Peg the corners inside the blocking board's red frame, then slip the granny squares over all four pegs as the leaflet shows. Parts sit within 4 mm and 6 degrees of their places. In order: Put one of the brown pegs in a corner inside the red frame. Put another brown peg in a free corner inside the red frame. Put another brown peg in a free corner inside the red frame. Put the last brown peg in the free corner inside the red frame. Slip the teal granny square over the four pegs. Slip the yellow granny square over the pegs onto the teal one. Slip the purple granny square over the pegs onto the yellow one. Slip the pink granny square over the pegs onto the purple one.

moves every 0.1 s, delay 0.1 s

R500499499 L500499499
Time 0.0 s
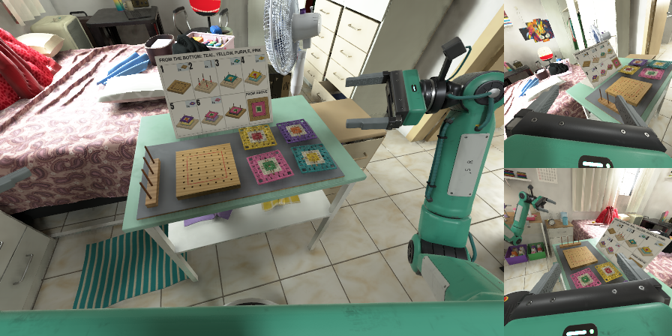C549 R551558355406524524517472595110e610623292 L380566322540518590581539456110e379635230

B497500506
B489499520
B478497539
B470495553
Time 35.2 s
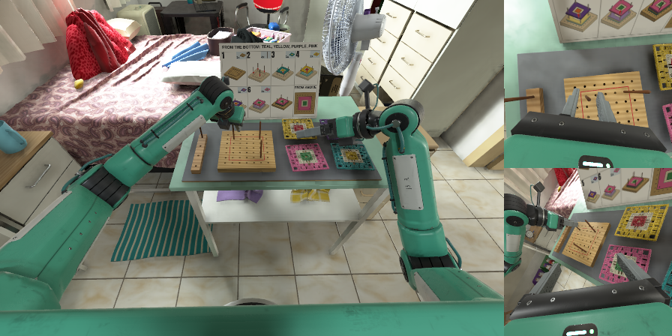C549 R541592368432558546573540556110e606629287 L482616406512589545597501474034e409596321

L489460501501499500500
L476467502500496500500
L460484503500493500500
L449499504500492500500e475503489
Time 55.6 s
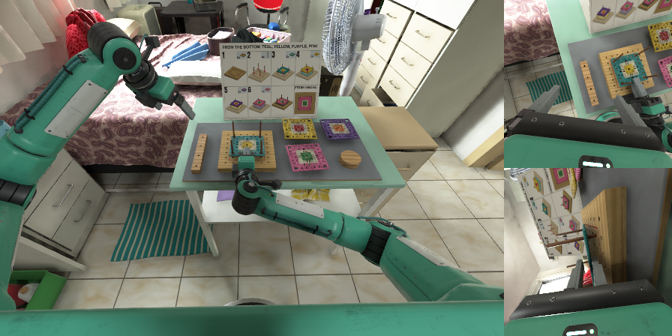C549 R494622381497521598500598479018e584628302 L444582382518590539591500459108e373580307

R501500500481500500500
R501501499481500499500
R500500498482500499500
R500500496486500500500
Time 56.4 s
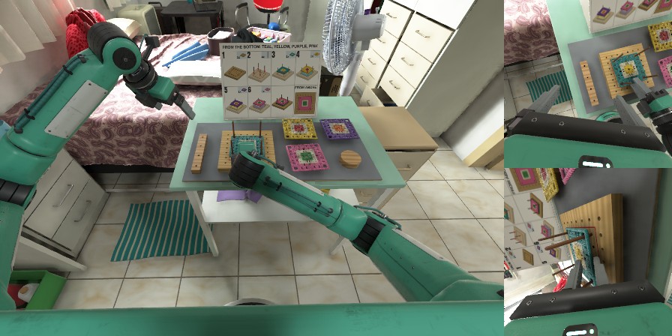C549 R495623377497558582501582442023e578625306 L444582382518590539591500459108e373580307

R504495479
R517487485
R532478493 L501499499
R542473500500501500500
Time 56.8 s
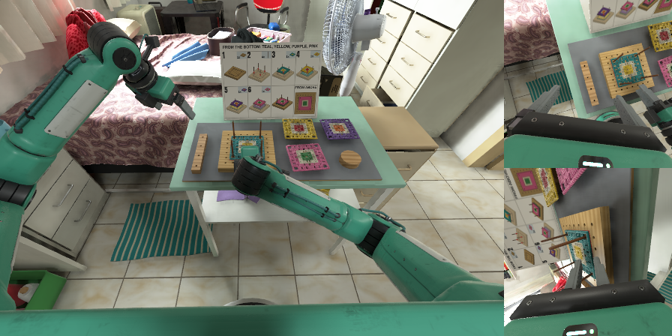C549 R499619370497559581501581441023e581626305 L444582382518590539591500459108e373580307

R544475505499501500503
R543482513497501500500
R542489521495501500505
R540495528494501500500
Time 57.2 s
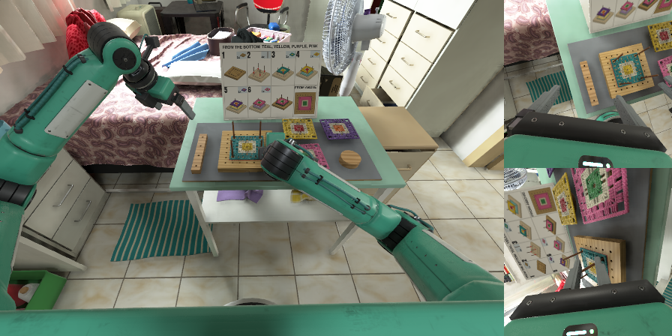C549 R516611374498561579501579439028e594621305 L444582382518590539591500459108e373580307

R537499532494501500503
R536501532493500500500
R535502532493500500500
R535503533494501500500
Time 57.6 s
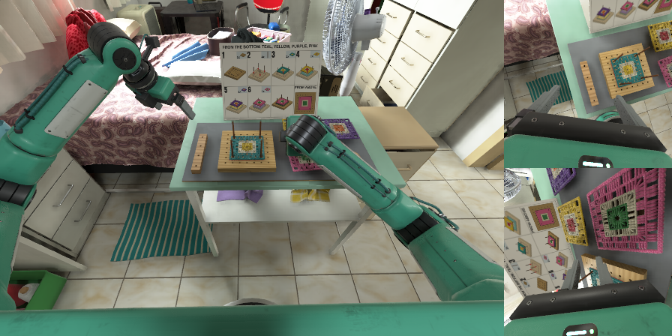C549 R532611387498568573501573432031e603616305 L444582382518590539591500459108e373580307

R534506532494501500500
R526510525
R517513517499500500505
R509512509
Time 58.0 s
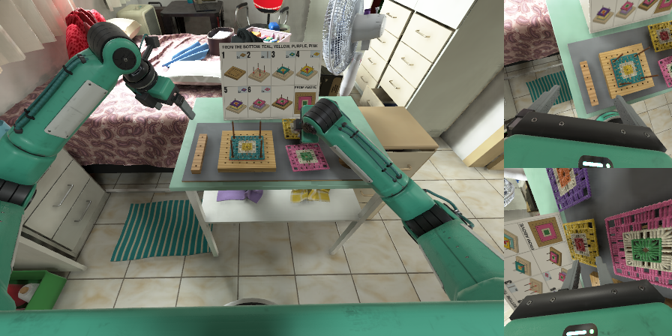C549 R544615400499573568500568427033e608611306 L444582382518590539591500459108e373580307

R504506504500500499497
R501501501
hold
hold
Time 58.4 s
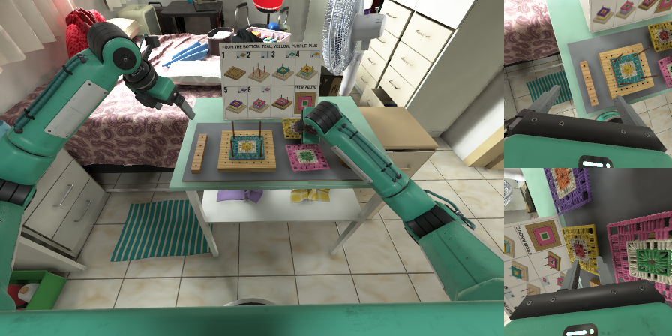C549 R545617402500573568501568427033e608611306 L444582382518590539591500459108e373580307

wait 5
R499499499
hold
hold
hold
R501511502500500501500
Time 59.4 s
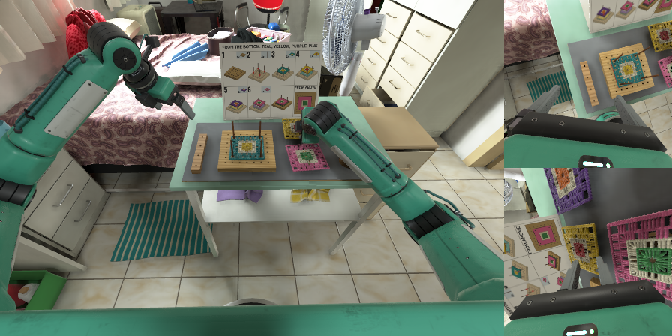C549 R545617402500573568501568427033e608611306 L444582382518590539591500459108e373580307

R502523505
R502523507
R501514508
R500509508
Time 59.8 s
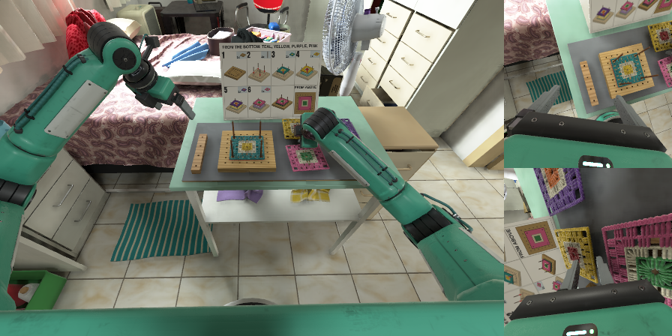C549 R545624404499574568500568426033e608613304 L444582382518590539591500459108e373580307

R500508507
R501504504
R501501502
R500499500
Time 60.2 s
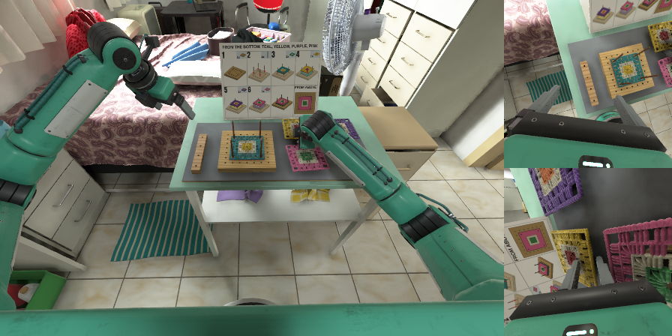C549 R545628407499574568500568426033e606614305 L444582382518590539591500459108e373580307

hold
R500499499500500500467
hold
hold
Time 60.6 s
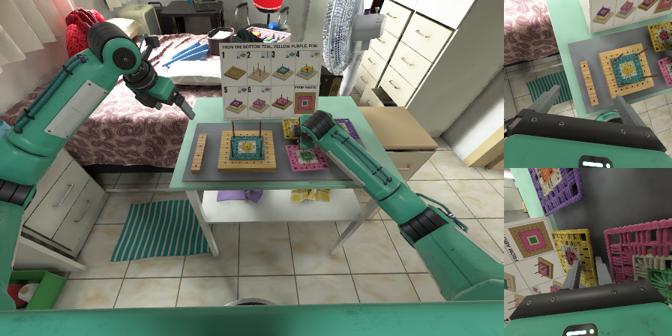C549 R545628407499573568500568427026e606614305 L444582382518590539591500459108e373580307

hold
hold
R500507499497500500500
hold
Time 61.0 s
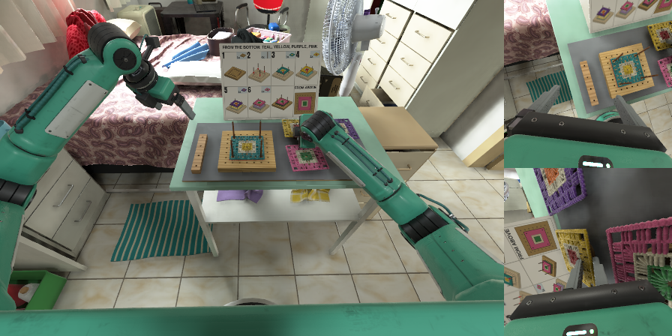C549 R545626408499571570500570429020e607614305 L444582382518590539591500459108e373580308

hold
R501506499
R501505499497500500500
R501502500501500500500
R501497500506500500500
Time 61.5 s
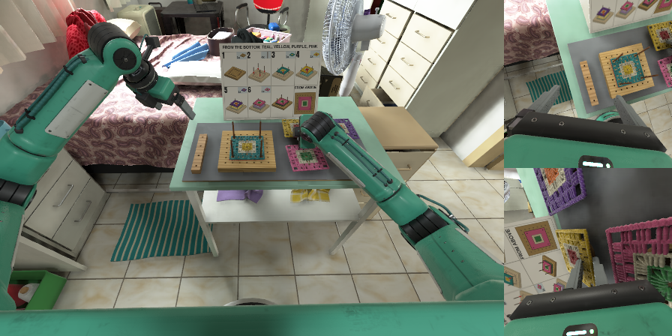C549 R545626408499571571500571429020e607614305 L444582382518590539591500459108e373580308

R501492501512500500500
R501490501515500500500
R500488500517500500500
R500486498517500500500
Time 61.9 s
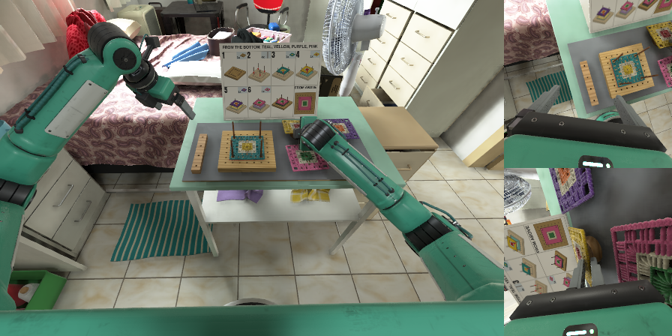C549 R545622408499556583500583444011e609617300 L444582382518590539591500459108e373580308

R498482496518500500500
R497477493518500500500
R495472492519500500500
R493472491519500500500
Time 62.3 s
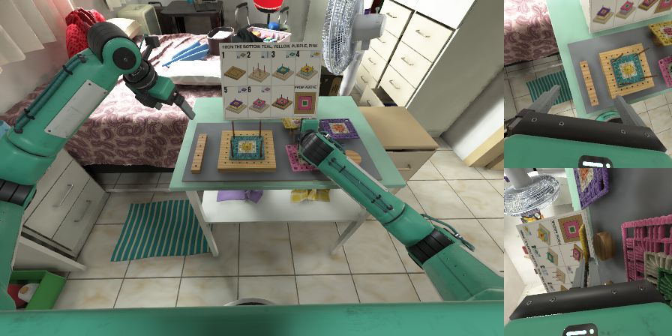C549 R544614407500532595500595468005e610621294 L444582382518590539591500459108e373580307

R487473484519500500500
R481475475518499500500
R473483465512499500500
R468492458506499500500
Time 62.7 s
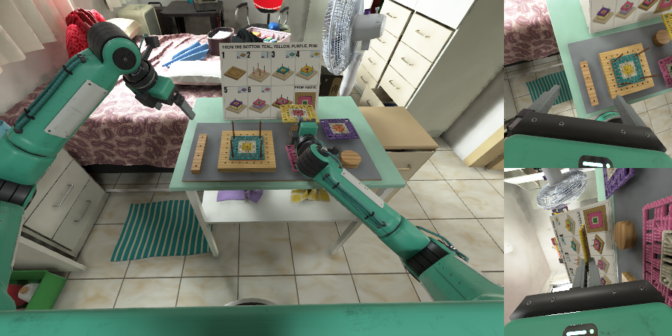C549 R540603401499507600500600493005e607627288 L444582382518590539591500459108e373580307

R465496454503500500500
R464498456502500500500
R458500462501499500500
R452501472501499500500e464514500
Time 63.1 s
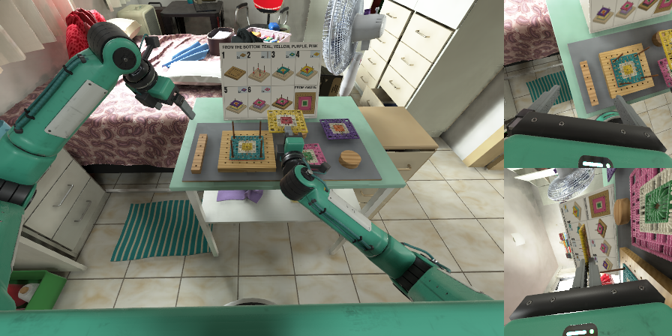C549 R526601383498501600500600499005e600635282 L444582382518590539591500459108e373580307

R448503488e456510509
R447505502e453506513
R455506507e459503513
R466504507
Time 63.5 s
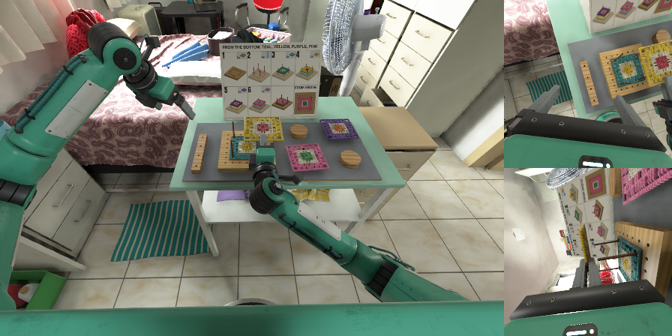C549 R505603377498500600500600500005e582640285 L444582382518590539591500459108e373580307

R480502504
R491501502
R498500500
hold
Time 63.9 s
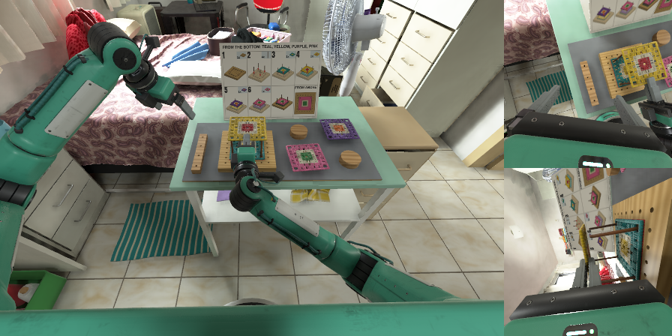C549 R495604379498500600500600500005e573640287 L444582382518590539591500459108e373580307

hold
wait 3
R502499499
hold
hold
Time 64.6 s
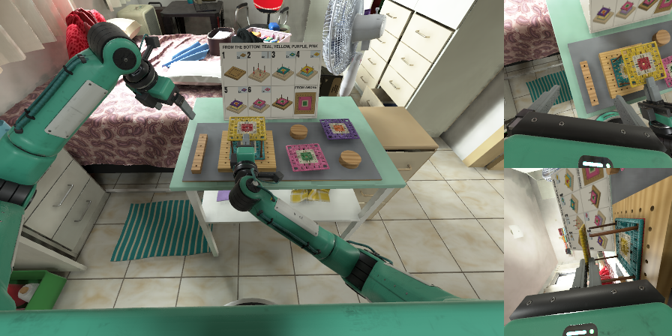C549 R495604379497500600500600500005e573640287 L444582382518590539591500459108e373580307

hold
R501502500501500500500
R501505500
R501509500
R500511499
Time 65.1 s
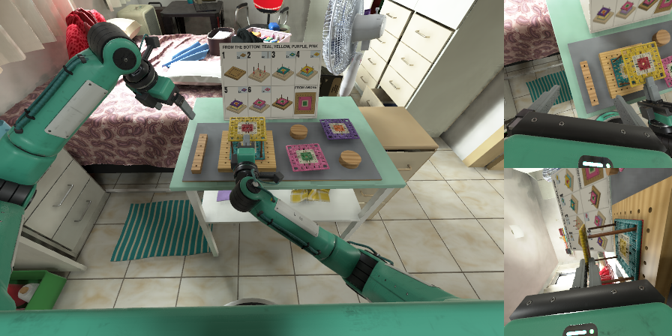C549 R495606380498499600500600501005e574640287 L444582382518590539591500459108e373580307

R500515499496499500500
R501518500492500500500
R502520500489500500500
R501520500490500500500
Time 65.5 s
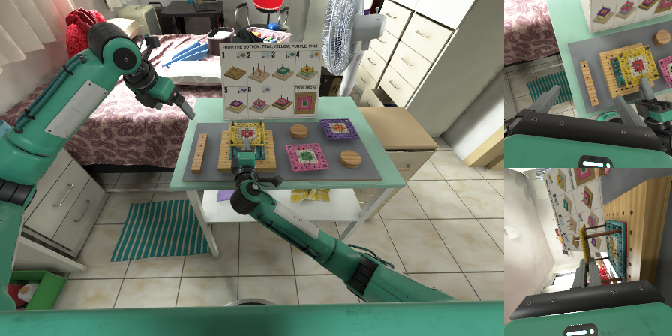C549 R495612380497505600500600495005e574641285 L444582382518590539591500459108e373580307

R501518500493500500500
R501515499
R501509499
R500504499
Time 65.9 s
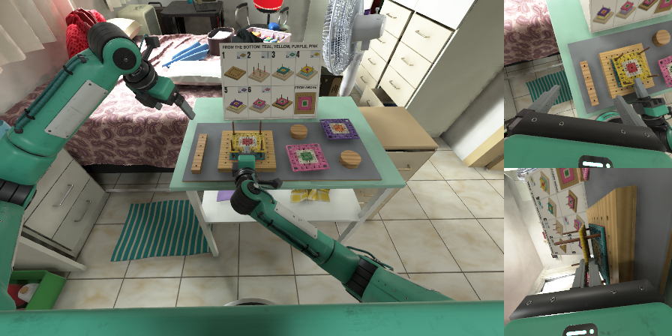C549 R495620380497515599500599485005e573642283 L444582382518590539591500459108e373580307

hold
hold
hold
R500499499
R499499499500500500514
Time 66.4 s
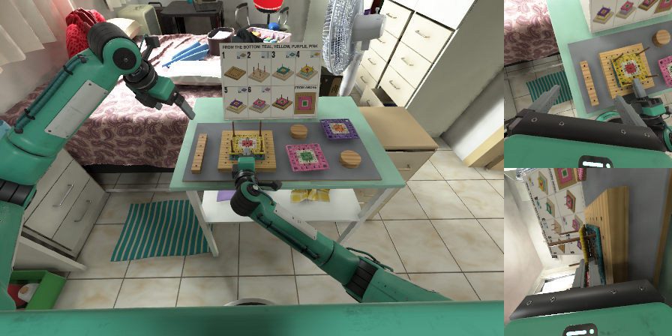C549 R495621380497515599500599485005e573642283 L444582382518590539591500459108e373580307

R499499499
hold
hold
hold
R501498500494500500500
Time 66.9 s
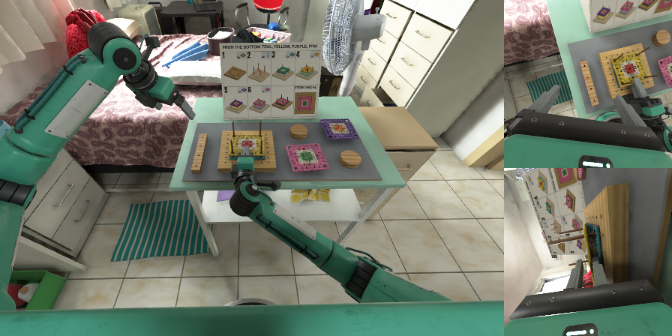C549 R494621380497515599500599485019e572642283 L444582382518590539591500459108e373580307

R501497501487500500504e493494512
R501497501482500500500
R501499500481500500500
R500500499481500500500
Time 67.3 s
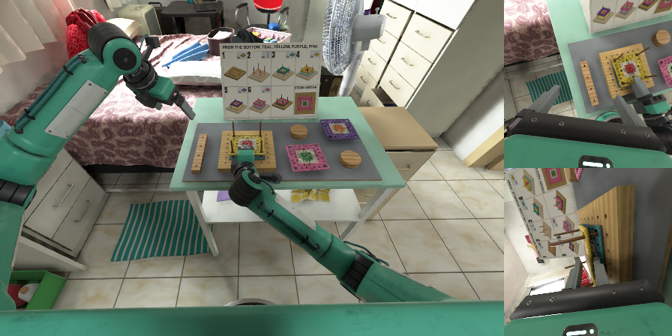C549 R494621381497534594501594466023e570641287 L444582382518590539591500459108e373580307

R501500498482500500500
R501500496486500500500
R501500493490500500500
R501499489494500500500
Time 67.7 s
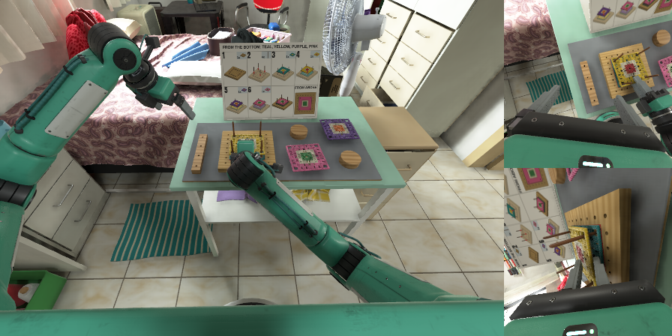C549 R494622380497554584501584446023e564638291 L444582382518590539591500459108e373580307

R501498485496500500500
R501498481
R504496480
R518487485
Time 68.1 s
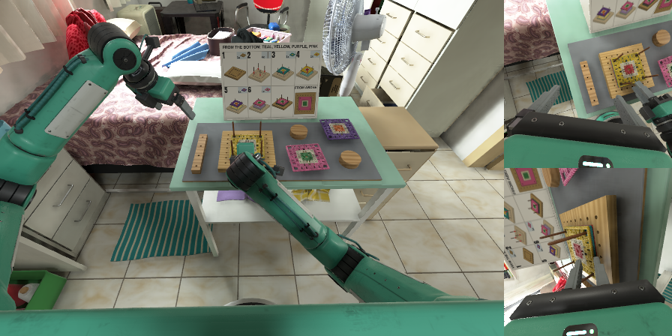C549 R494621374497558581501581442023e563639290 L444582382518590539591500459108e373580307

R535476492
R545472499
R547475502499501500504
R548483507
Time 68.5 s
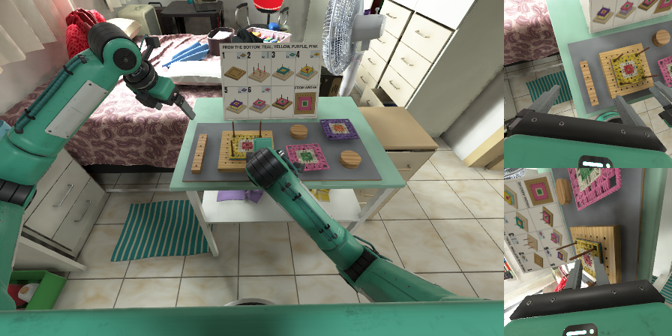C549 R508612371497558581501581442023e571639290 L444582382518590539591500459108e373580307

R549490512498500500500
R551496515497499500500
R550499517497499500500
R549502518498500500500
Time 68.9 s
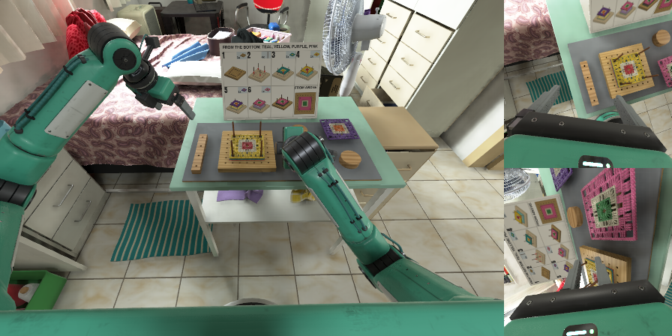C549 R528609376497561579502579439027e584636290 L444582382518590539591500459108e373580307

R549502518498500500500
R550502518497499500500
R549502518497499500505
R549502518497500500500e525490496
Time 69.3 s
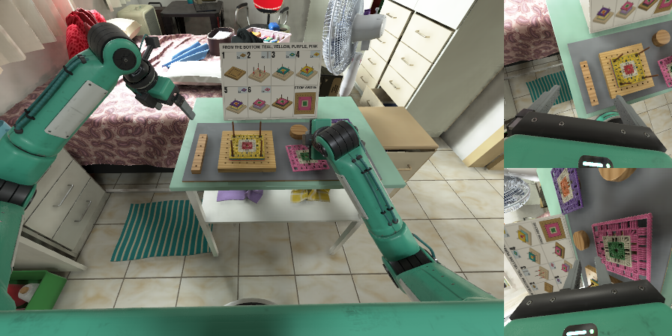C549 R549610384496564577503577436030e598633288 L444582382518590539591500459108e373580307

R549502518497500500500e522490496
R549502518497499500500e522489497
R548502518498499500500
R548503518498500500500
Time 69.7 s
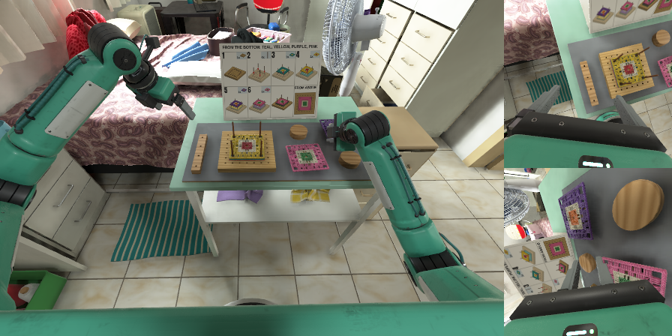C549 R569611393495568573503574432032e608628287 L444582382518590539591500459108e373580307

R545505519498500500503
R534510517
R522514515499500500496
R510512509
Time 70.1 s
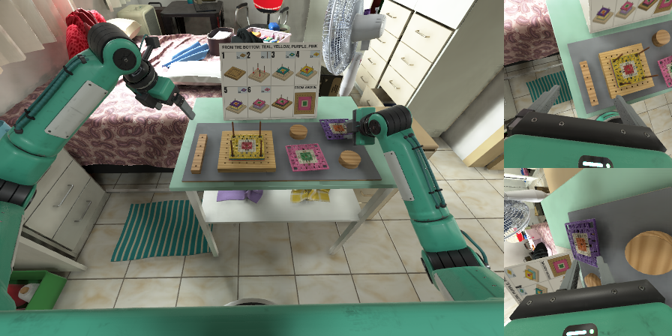C549 R585615400495569572503572431035e616623286 L444582382518590539591500459108e372580307

R504505504
R500501501501500499506
hold
R500499499500500500500
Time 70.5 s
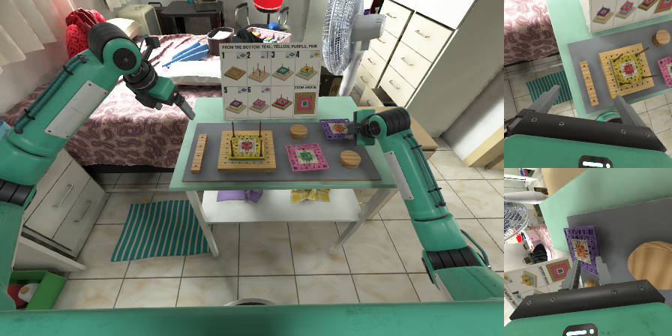C549 R587617403495569572504572431031e616623286 L444582382518590539591500459108e373580307

hold
R500499499
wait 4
R499498499
hold
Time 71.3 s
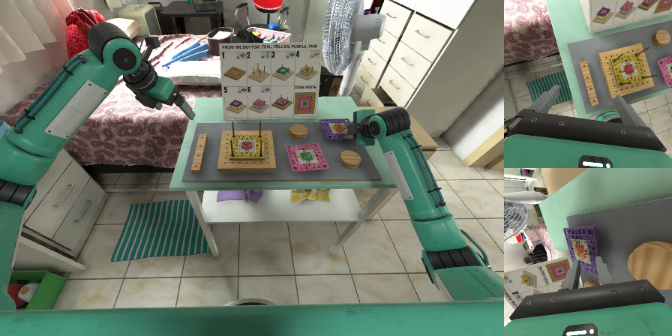C549 R587617403495570572504572430031e616623286 L444582382518590539591500459108e373580307

R499499499
hold
hold
R500515501499499500500e494505499
R500529504498499500500
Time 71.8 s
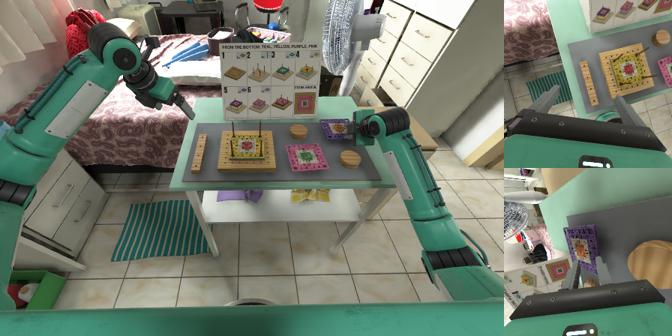C549 R586618403495570572504572430031e616623286 L444582382518590539591500459108e373580307

R500527511498500500500
R499514516499500500500
R499504513
R499500506
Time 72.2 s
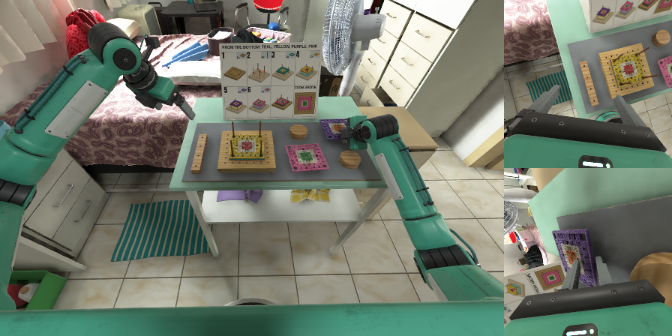C549 R586627408494572570504570429031e613625287 L444582382518590539591500459108e373580307

hold
hold
R500499499500500500469
hold
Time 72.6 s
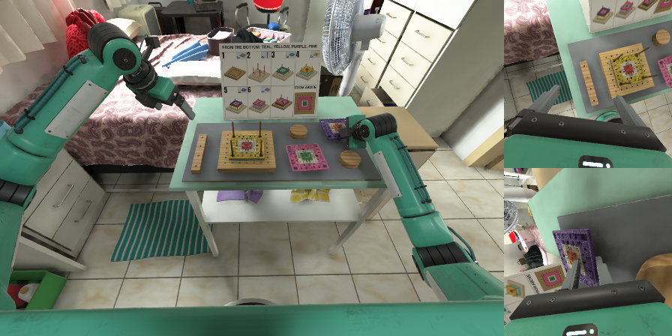C549 R586627409495572570504570429031e612625288 L444582382518590539591500459108e373580307

hold
hold
hold
hold
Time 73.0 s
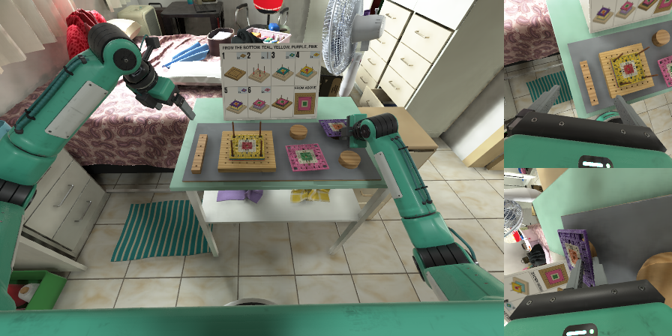C549 R586626409495569572504572431019e612625288 L444582382518590539591500459108e373580308

hold
hold
R500506499e505494504
Re513488504
Re517484504
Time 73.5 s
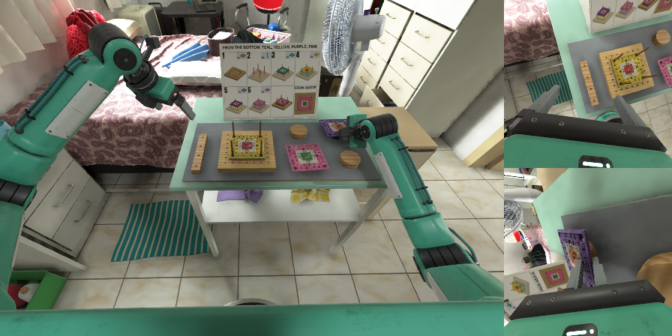C549 R586625409495569572504572431019e613624288 L444582382518590539591500459108e373580308

R501503499500500500500
R501498500505500500500
R500494500510500501500
R500490501514501501500
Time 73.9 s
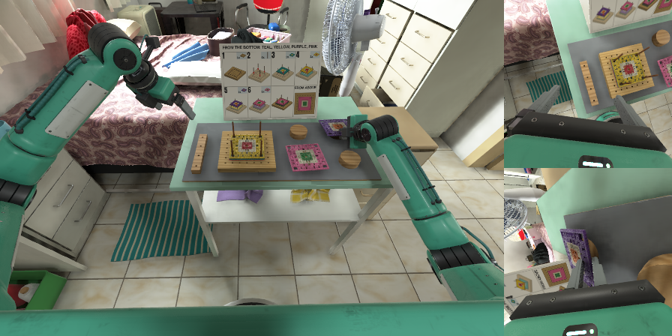C549 R586624409494565576504576435016e619622286 L444582382518590539591500459108e373580308

R499489500516501501500
R497486499517500501500
R491482496517500501500
R483478492517500502500
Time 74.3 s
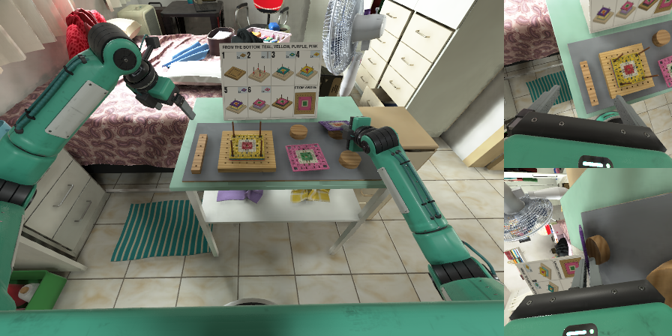C549 R586619410494544590503590456005e618626278 L444583382518590539591500459108e373580307

R477473491519500501500
R472473491520500501500
R466475487518500501500
R459478481515501501500
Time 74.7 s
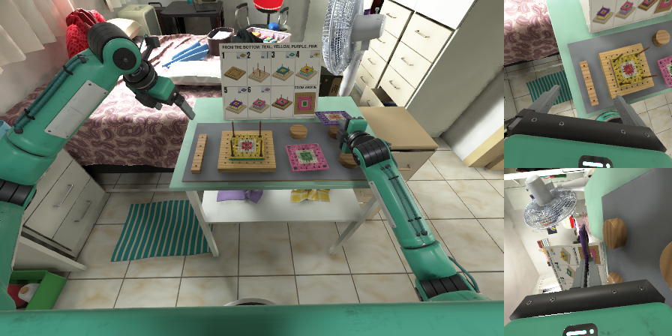C549 R577609407493519598501598481005e610635273 L444582382518590539591500459108e373580307

R454485475510501501500
R451491472506501500500e449524485
R451496471503501500500
R451497471502501500500
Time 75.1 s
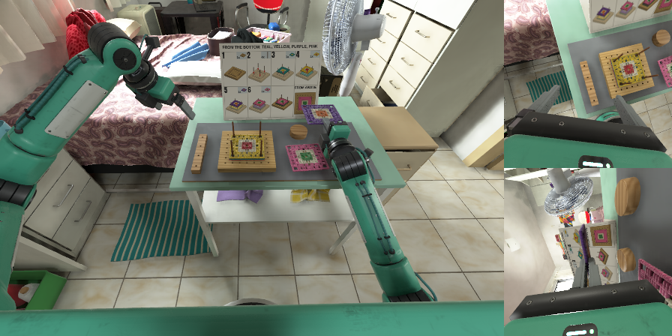C549 R559603398494504600500600496005e591645266 L444582382518590539591500459108e373580307

R451497471
R451497471501501500500
R451498472502501500500
R450498472502501500500e445506476
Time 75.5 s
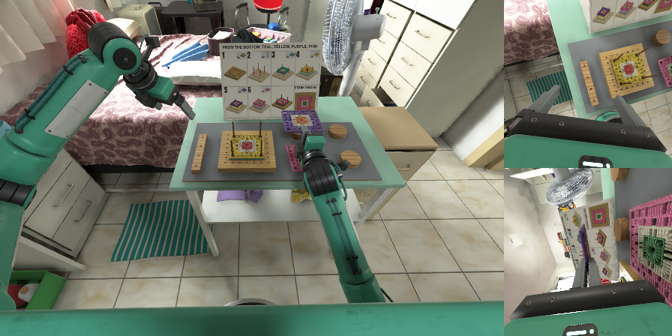C549 R539602386496502600500600498005e572651259 L444582382518590539591500459108e373580307

R449498477
R447500484501501500500
R445503495e460495497
R445505504501500500500e480494515
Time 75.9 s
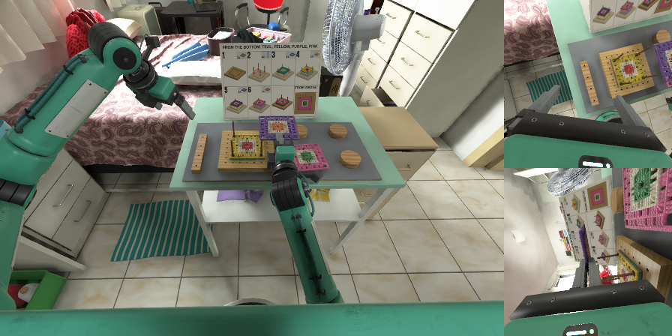C549 R518601377497500600500600500005e549652250 L444582382518590539591500459108e373580308

R453505509e499495527
R465505508e502496527
R478502505e501497519
R488501502e503498513
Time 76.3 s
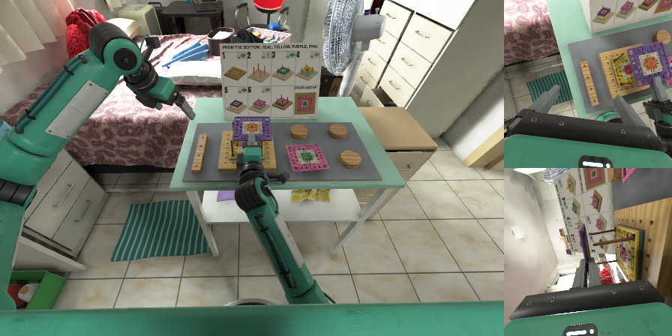C549 R498604379498500600500600500005e544650257 L444583382518590539591500459108e373580307

R495500500e504499508
R500500500
hold
hold
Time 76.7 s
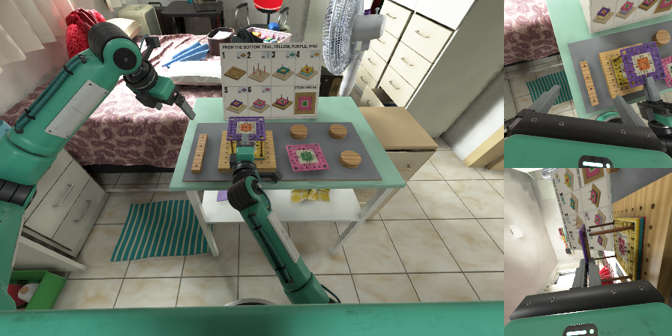C549 R494604380497500600500600500005e545650260 L444582382518590539591500459108e373580307

hold
hold
hold
R502499499
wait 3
R502502499
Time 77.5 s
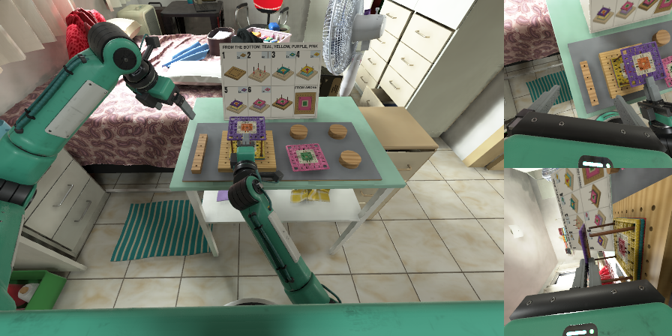C549 R495604380497500600500600500005e545650260 L444582382518590539591500459108e373580307

R502505499501499501500
R502509499
R501511500500500500500
R501513500496500500500
